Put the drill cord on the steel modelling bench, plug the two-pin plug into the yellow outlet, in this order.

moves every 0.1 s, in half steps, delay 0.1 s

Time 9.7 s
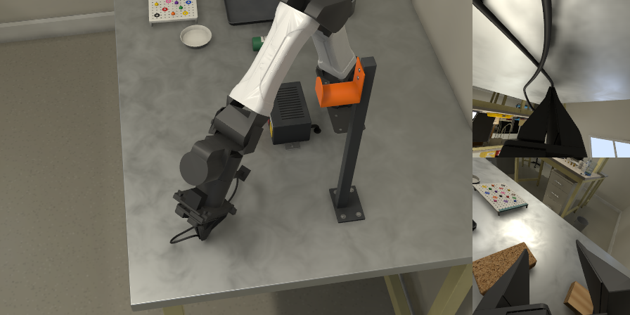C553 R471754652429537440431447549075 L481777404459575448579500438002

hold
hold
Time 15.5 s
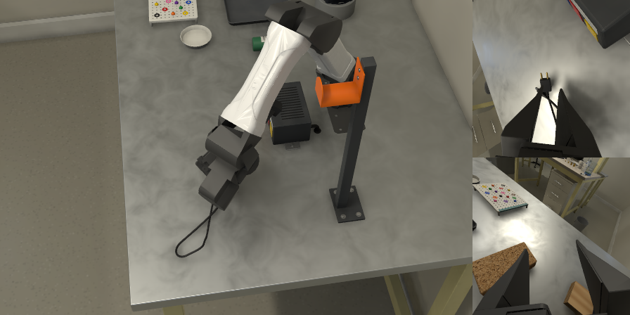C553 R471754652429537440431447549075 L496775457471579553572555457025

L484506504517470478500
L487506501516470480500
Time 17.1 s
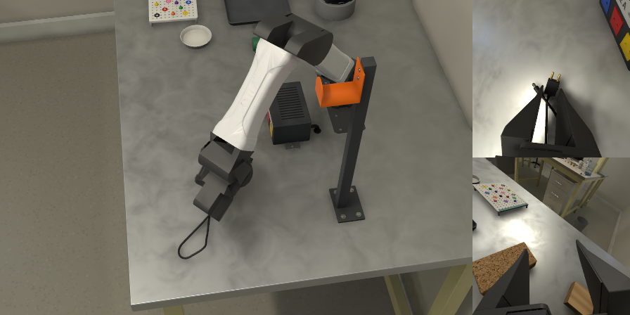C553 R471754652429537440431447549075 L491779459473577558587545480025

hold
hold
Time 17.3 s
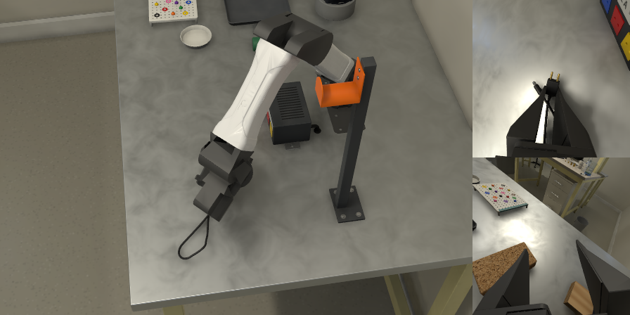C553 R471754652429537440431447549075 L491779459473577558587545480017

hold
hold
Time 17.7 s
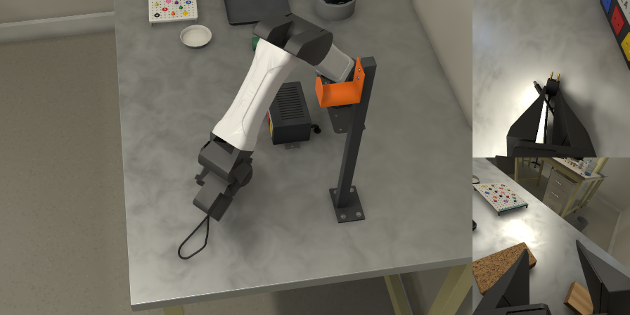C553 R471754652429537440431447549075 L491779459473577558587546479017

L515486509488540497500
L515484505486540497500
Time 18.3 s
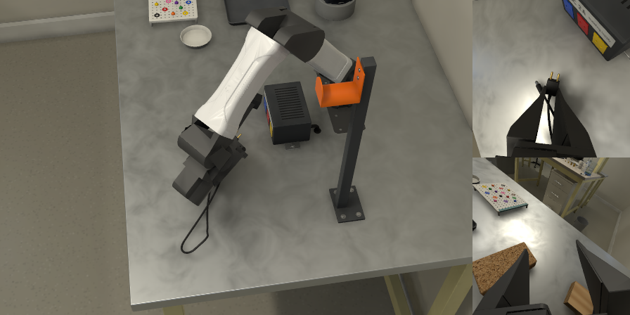C553 R471754652429537440431447549075 L495777463497584554573539444017

L513496510487540499500
L515496509487540499500
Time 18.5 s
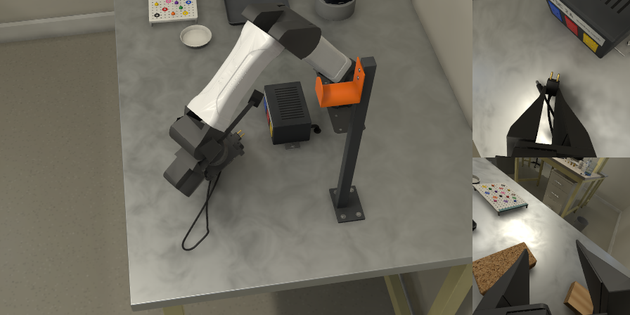C553 R471754652429537440431447549075 L496777463502586551568537436017

L515496511486542497500
L518498512488540497500
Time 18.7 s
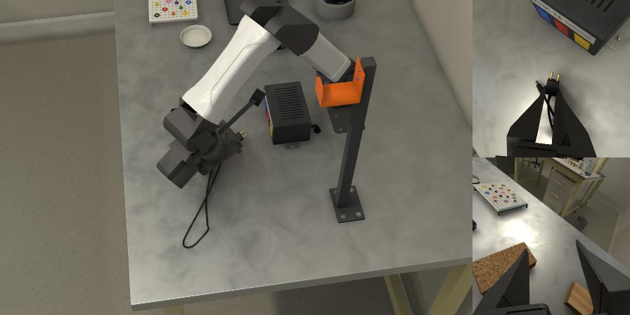C553 R471754652429537440431447549075 L497777464508588547559533426017

L516498513488540497500
L515498511488540497500
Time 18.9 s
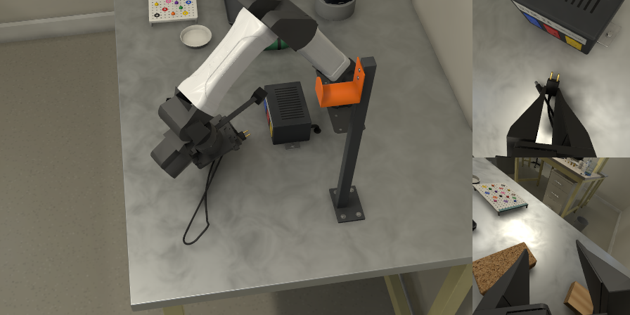C553 R471754652429537440431447549075 L499777465517590540547529416017

L513498510488542497500
L512498508488538498500
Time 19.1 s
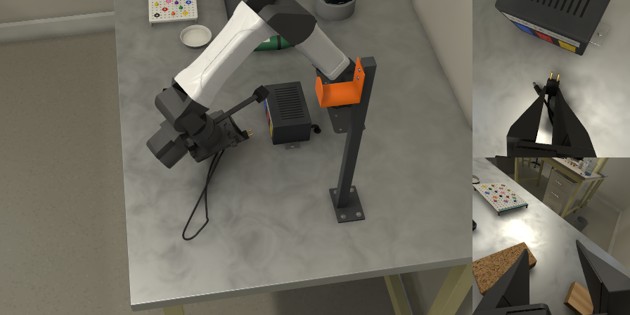C553 R471754652429537440431447549075 L500777466523591534536525410017

L509498505491526499500
L505498502
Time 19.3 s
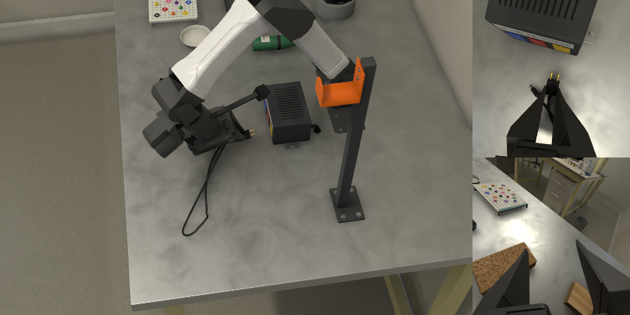C553 R471754652429537440431447549075 L501778467526592529527522406017

hold
hold
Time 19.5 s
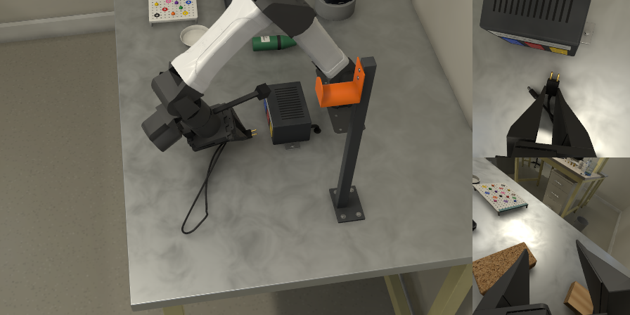C553 R471754652429537440431447549075 L501777467528592526523520405017

L510498504493502514500
L521498509486500528500
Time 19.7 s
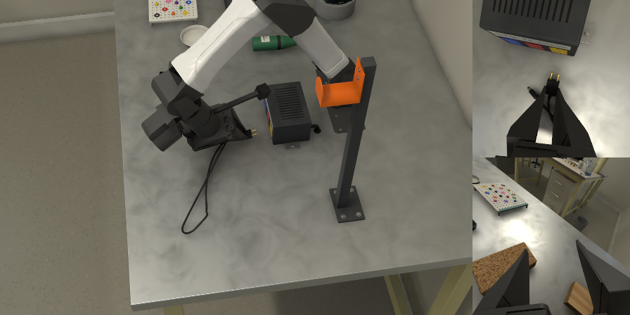C553 R471754652429537440431447549075 L502778467527593526523520405017

L526496511481500536500
L522498506481498538500
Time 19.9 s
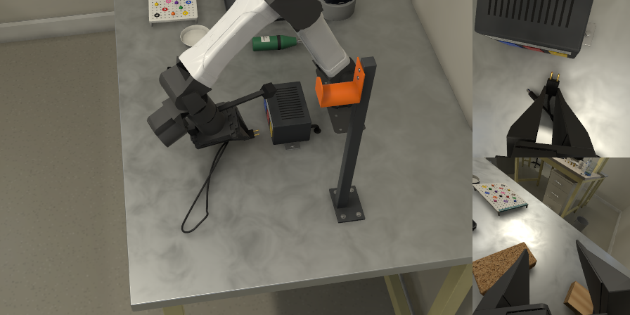C553 R471754652429537440431447549075 L503778468521595523521518404017

L517502504486498530500
L514504503491498519500
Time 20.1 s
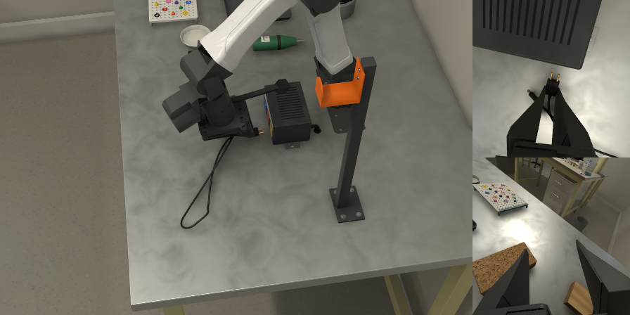C553 R471754652429537440431447549075 L506777469506599516519514403017

hold
L503500501
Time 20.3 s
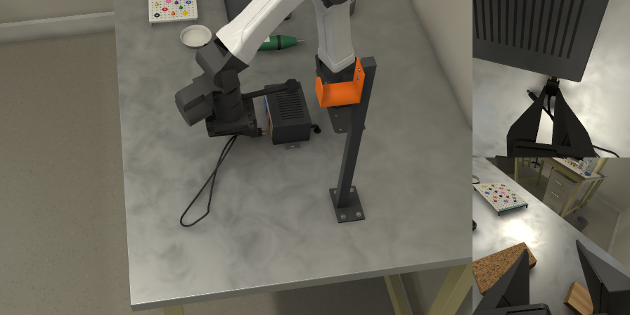C553 R471754652429537440431447549075 L507777469502599514519513403017

hold
hold
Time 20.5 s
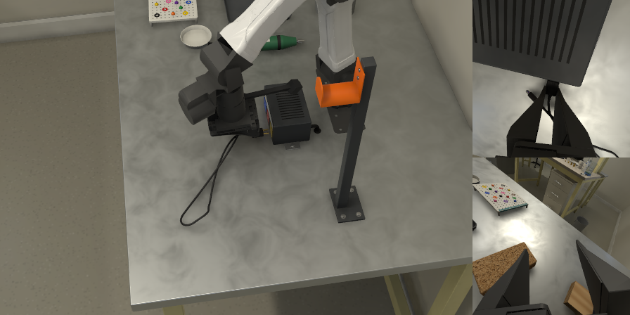C553 R471754652429537440431447549075 L507778469501599513519512403017

hold
L501492497502500504500
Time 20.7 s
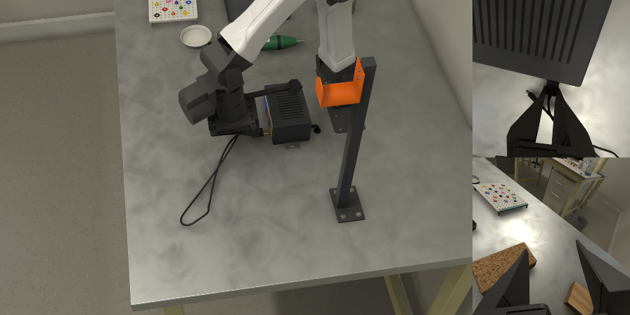C553 R471754652429537440431447549075 L507778469501599513519512403017

L504486494504498505500
L512486497505498502500
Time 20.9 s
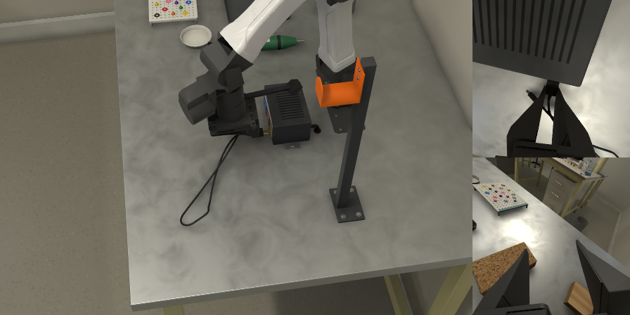C553 R471754652429537440431447549075 L507777469500599514519513403017

L518490501504498498500
L523492508504500494500
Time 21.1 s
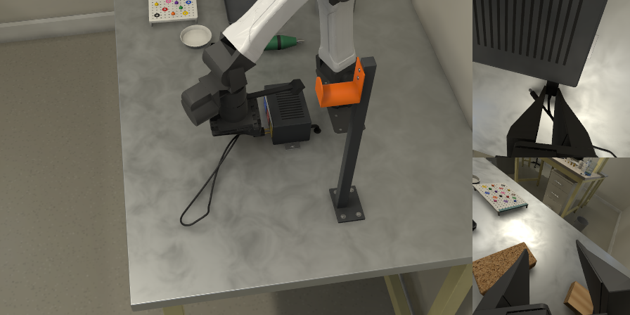C553 R471754652429537440431447549075 L508776468500599515520515403017

L531492513504500490500
L528498510502500490500
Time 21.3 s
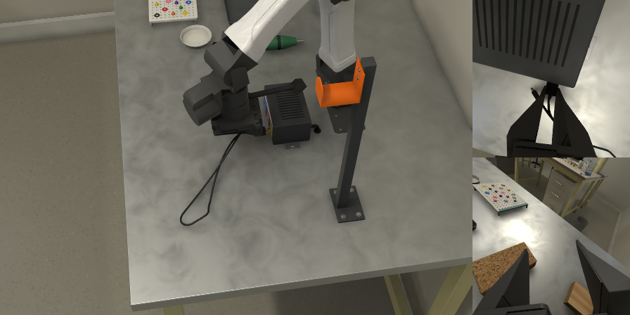C553 R471754652429537440431447549075 L509775468500599515520514403017

L526504506501502491500
L525508509502500490500
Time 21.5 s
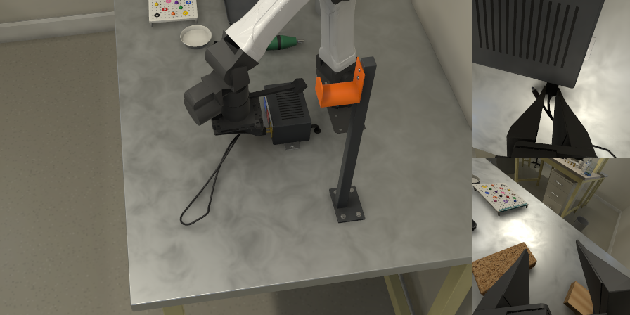C553 R471754652429537440431447549075 L509775468499599514520514403017

L525510513507500491500
L526506521514500492500
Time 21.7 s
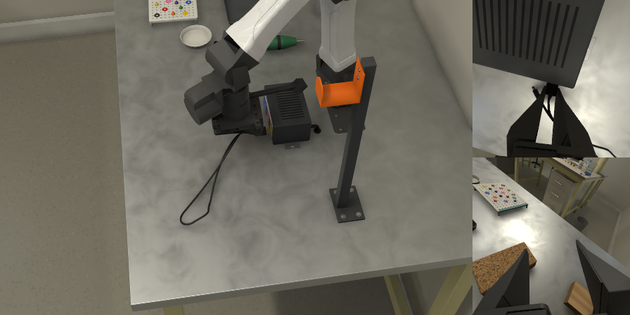C553 R471754652429537440431447549075 L509776468499599514520514403017

L532500530519498490500
L559496536511500476500
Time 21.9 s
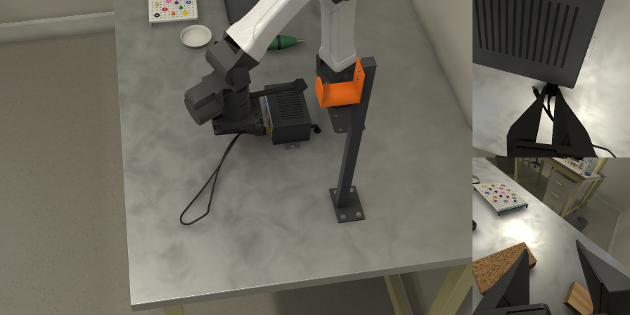C553 R471754652429537440431447549075 L509776468498599516519516403017

L585494542503500462500
L589494541505500461500
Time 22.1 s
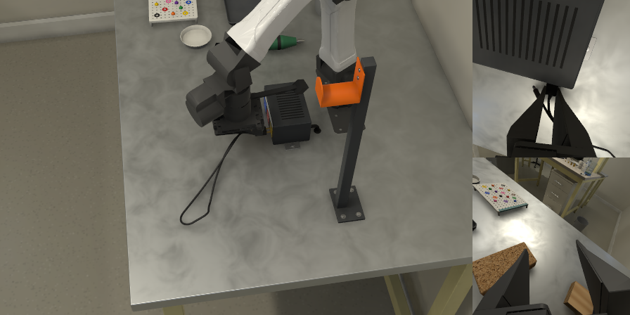C553 R471754652429537440431447549075 L510775469499599515519514403017

L584494540510498463500
hold
